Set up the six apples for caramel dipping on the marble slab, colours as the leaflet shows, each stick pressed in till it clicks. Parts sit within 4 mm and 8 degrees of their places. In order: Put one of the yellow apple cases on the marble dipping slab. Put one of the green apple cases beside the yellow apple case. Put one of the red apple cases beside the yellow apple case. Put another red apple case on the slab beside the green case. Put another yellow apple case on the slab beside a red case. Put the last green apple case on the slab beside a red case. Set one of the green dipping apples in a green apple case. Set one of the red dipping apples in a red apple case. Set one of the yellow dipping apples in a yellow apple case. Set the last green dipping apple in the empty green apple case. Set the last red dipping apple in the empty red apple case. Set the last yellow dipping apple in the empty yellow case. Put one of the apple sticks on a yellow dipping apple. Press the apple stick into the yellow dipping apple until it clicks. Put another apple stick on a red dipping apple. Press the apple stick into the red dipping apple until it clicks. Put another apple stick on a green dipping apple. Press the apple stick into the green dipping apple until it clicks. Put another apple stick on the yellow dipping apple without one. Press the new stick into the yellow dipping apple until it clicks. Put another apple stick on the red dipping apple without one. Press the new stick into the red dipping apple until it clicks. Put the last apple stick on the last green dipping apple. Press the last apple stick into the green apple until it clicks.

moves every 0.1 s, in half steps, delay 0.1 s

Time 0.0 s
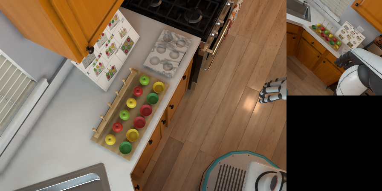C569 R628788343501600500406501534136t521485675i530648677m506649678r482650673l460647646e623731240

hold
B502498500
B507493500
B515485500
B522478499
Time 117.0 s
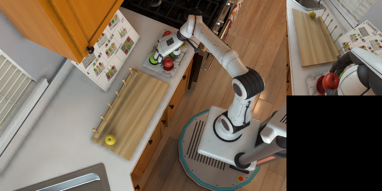C569 R508844432499600500403499475047t521531676i534600679m509599677r485561579l469559572e585758355

hold
hold
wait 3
R499500497
hold
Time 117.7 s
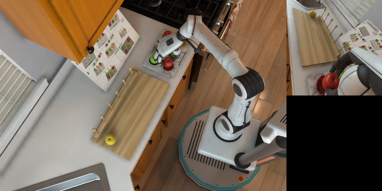C569 R508844432500600500403500475047t521531676i534600679m509599677r485561579l469559572e585758355

R499498497
hold
hold
R503518499
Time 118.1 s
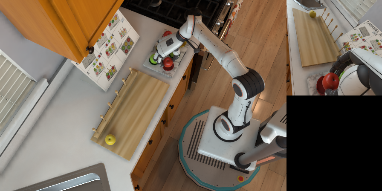C569 R507844431500600500403500475047t521531676i534600679m509599677r485561579l469559572e585758354

R503538499
R502538501
R502524501
hold
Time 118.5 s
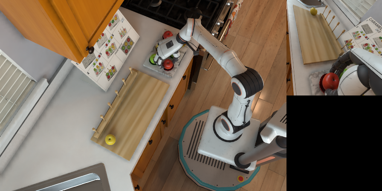C569 R508851432500600500403500475047t521531676i534600679m509599677r485561579l469559572e584758356

R501502498
R501498498
hold
Rt501507499i500494499m500497499
R501500498t500502500i500498500m500499500
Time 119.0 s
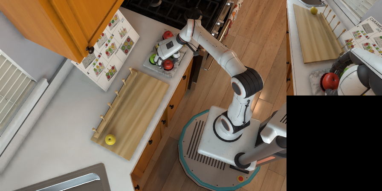C569 R508852432500600500403500475047t521531676i534600679m509599677r485561579l469559572e584758356

R501502498t500499500i500501500m500501500
Rt500499500i499502500m500502500
Rt500499500i500502500m500502500
Rt500498500i500502500m500503500
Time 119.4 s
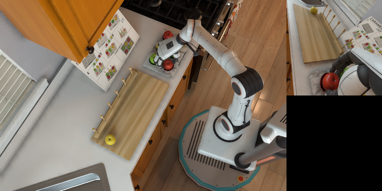C569 R508852431500600500403500475051t520529677i534601679m509601678r485561579l469559572e584758356

R500496500t500494500i500506500m500506500r500499502l500499502
R500482500t501491500i500509499m500509500
R499464497t501495500r500497508l500499506
R491440486r500498506l502496506
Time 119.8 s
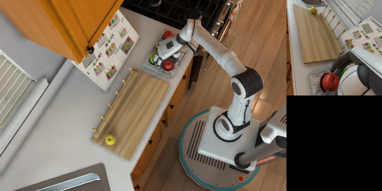C569 R508851431500600500403500475063t521523677i534608679m509607678r486560581l468558573e584758356

R478426473r501496506l501498507
R459446446r500498505l501499506
R443476424500502500500
R435496413r500500503
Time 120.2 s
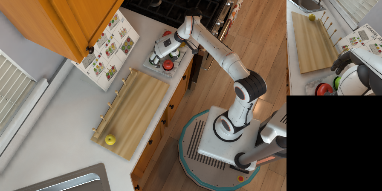C569 R503838425500600500403500475068t521521677i534611678m509611678r486556589l469555582e586757350

R434498412499502502500r500501502l501500501
R435500410r500501502
R435500413499502502500i500499500r500501502
R435500413499502502500
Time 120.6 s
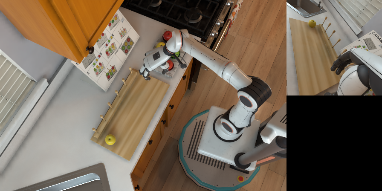C569 R488837406501600500403501477068t521522677i534611678m509611678r486556593l470555584e590757344

R435500413498502504500
R434500412498502504500
R434500412
R435500413498504504500
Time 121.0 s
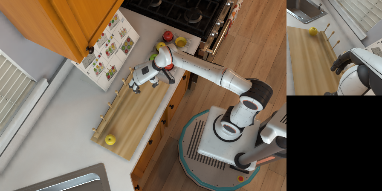C569 R472837385501600500402501478068t521522677i534611678m509611678r486557594l470555584e590757343

R435498413
R435498413501502503500
R434500412501502503500
R433500414498502504500
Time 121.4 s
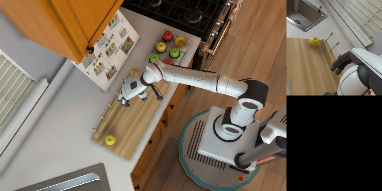C569 R458837365501600501402502481068t521522677i534611678m509611678r486557594l470555584e586757344

R433498414498502504500
R434500415
R434500412498502504500
R435500413
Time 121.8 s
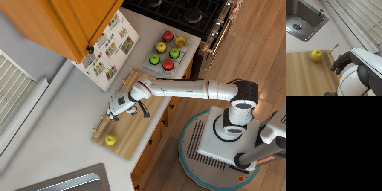C569 R444837346501600501402501482068t521522677i534611678m509611678r486557594l470555584e575758344

R434500415499502502500
R435504418499502502500
R441510423498502504500
R463520451
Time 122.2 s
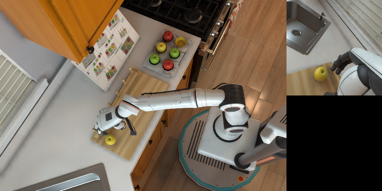C569 R431837329502600501401502484068t521522677i534611678m509611678r486557594l470555584e565760342

R483526477
R496518495
hold
R502498501
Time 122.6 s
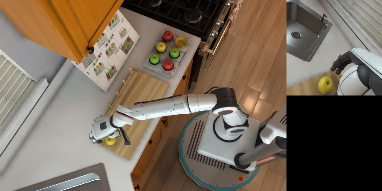C569 R425842322501600500401501484068t521522677i534611678m509611678r486557594l470555584e560762340

hold
hold
R504498502
R505496503
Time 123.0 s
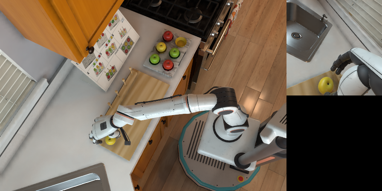C569 R425842322500600500401500484068t521522677i534611678m509611678r486557594l470555584e560762340

R506496506
hold
hold
hold
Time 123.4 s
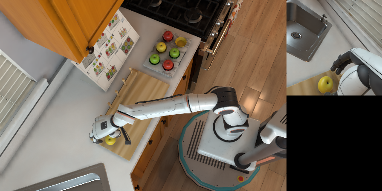C569 R426842323500600500401500484068t521522677i534611678m509611678r486557594l470555584e561762340

R502524501
R502548501
R503550499500502500500
R502532501
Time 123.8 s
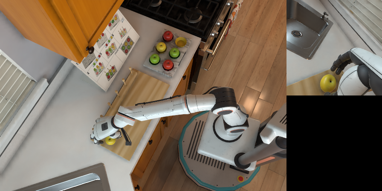C569 R426850322500600500401500485068t521522677i534611678m509611678r486557594l470555584e559763340

R504516502
hold
hold
hold
R503500499t500506500i500495500m500495500
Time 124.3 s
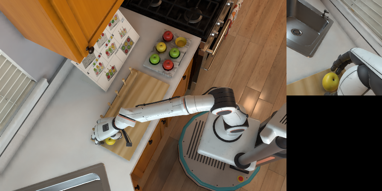C569 R426852323500600500401500485068t521522677i534611678m509611678r486557594l470555584e559763340

Rt500511500i500489500m500489500
Rt500512500i500488500m500488500
R504498502t500501500i499500500m499500500
Rt500504499i499500499m500500499r500500498l500500499
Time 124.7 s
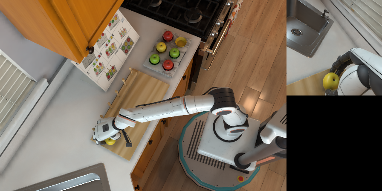C569 R426853322500600500401500485050t521530677i534602678m509602678r486557594l470555584e559763340

Rt501508498i499498499m500498499r500500496l501500496
Rt501510498i500494499m500495499r500500496
Rt500508499r500500496l501501496
Rr500500496l501501496
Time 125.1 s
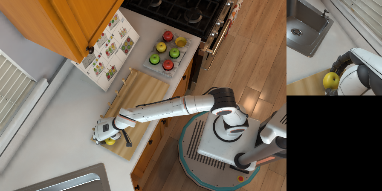C569 R426853322500600500401500485048t522533676i534602677m509602677r486557590l470556581e559763340

R502494501m500496499r500500496
R502480501t501508499m500495499r500501496l500501497
R504460502t501509499i499495500r499501496l500501497
R506430506
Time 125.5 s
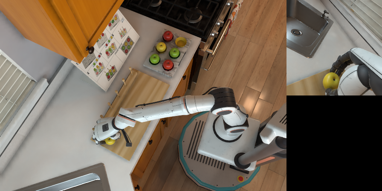C569 R426849322500600500401500485048t522532676i534601678m509601677r486557584l470557576e560762340

R513412514r499501497l500501497
R533424540500498500500
R554456570
R565484587r500502499l500501499
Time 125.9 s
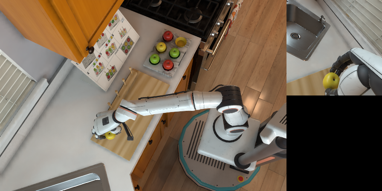C569 R432835331499600500401499484048t522532677i534601678m509601678r486558581l469558573e568760342

R567496590501498498500
R568500593501498498500
R566500592r500502499
R568500593501498498500
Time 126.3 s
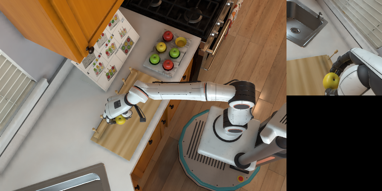C569 R445834351499600500401499483048t522532677i534601678m509601678r486560580l469559572e580757344

R569500591
R567500590499498497500
R566500592
R566500592501498498500
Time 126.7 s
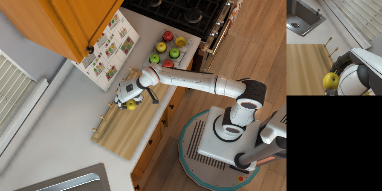C569 R459834371499600499402499482048t522532677i534601678m509601678r486561580l469559572e588757344

R567500590
R566500592502498496500
R568502593502498496500
R566500592
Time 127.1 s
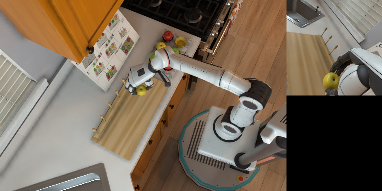C569 R472834388498600500402498480048t522532677i534601678m509601678r486561580l469559572e590757343

R566500592502498496500
R566500592
R568502593
R566502592499498497500
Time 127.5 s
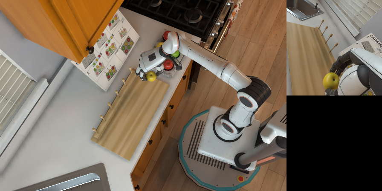C569 R486834408499600500402499479048t522532677i534601678m509601678r486561580l469559572e589757345

R566502592
R566502592502498496500
R567500590
R565500590
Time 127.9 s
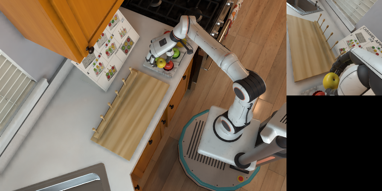C569 R501834431499600500403499477048t522532677i534601678m509601678r486561580l469559572e585757354

R566502592501498498500
R566502592
R566502592
R567500590500498496500
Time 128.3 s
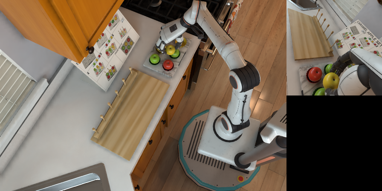C569 R514834448498600500403498476048t522532677i534601678m509601678r486561580l469559572e583759363

R565504590
R559520581501498498500
R550538568
R530546541
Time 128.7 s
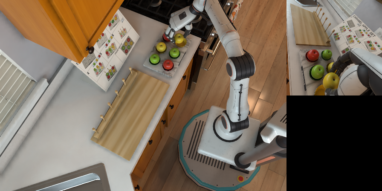C569 R527837467499600499403499475048t522532677i533601678m509601678r486561580l469559572e582765378

R511540513
R501522498
hold
hold
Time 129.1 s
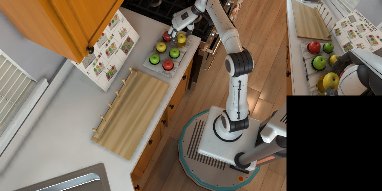C569 R529844470500600499403499475048t522532677i533601678m509601678r486561580l469559572e582767383

R501498498
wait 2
R499498497
R498498495
hold
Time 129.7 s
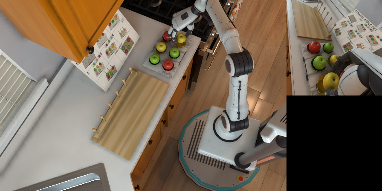C569 R529844470500600500403500475048t522532677i533601678m509601678r486561580l469559572e582767383

hold
hold
R503518499
R504538497
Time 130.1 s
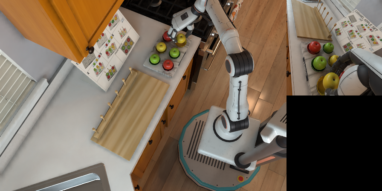C569 R529846470500600500403500475048t522532677i533601678m509601678r486561580l469559572e582767383

R504538497
R501522498
R501510498
hold
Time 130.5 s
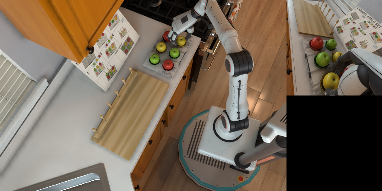C569 R529852470500600500403500475048t522532677i533601678m509601678r486561580l469559572e582767384

hold
Rt500504499i500497499m500498499
R499502497t500499500i500499500m500499500
Ri500501500m500501500
Rt500499500i500502500m500502500
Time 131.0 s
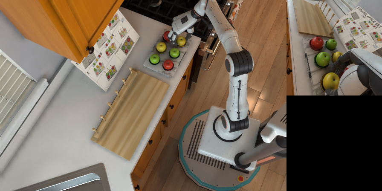C569 R529852470500600500403500475049t521530677i534601678m509601678r486561580l469559572e582767384

Rt500498500i500503500m500503500
R501498498t500497500i500503500m500503500
R501488498t500492500i500508500m500508500r500497504l501498504
R501474498m500506500r500495505l500498504
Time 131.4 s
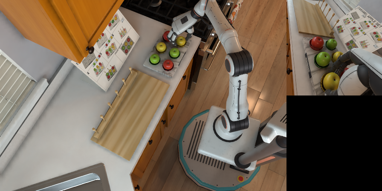C569 R529852470500600500403500475056t521528677i534605678m509605678r486561580l469559572e582767384

R501452498m500504500r500498508l501497508
R501434498r500499505
R501424498r500499504l500500504
R502428496r500500503l500500503
